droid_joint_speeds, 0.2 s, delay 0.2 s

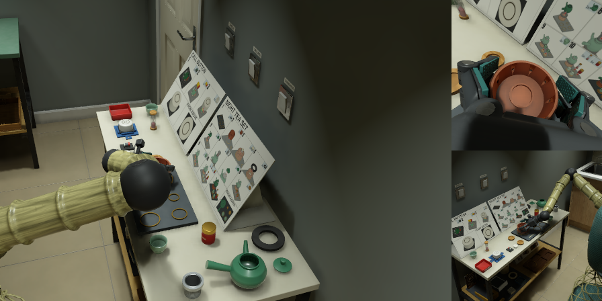R joints 117 32 53 123 28 54 106, 772 -6 68, 81 25 -53, 30 -96 0, 102. Torso joints 488. Base. Camera 125 -1215 1099, 51 65 -57, 82 -57 7

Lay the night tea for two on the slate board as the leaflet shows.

[0.00, 0.00, 0.00, 0.00, 0.00, 0.00, 0.00, 0.17, 0.000, 0.000, 0.000, 0.00]
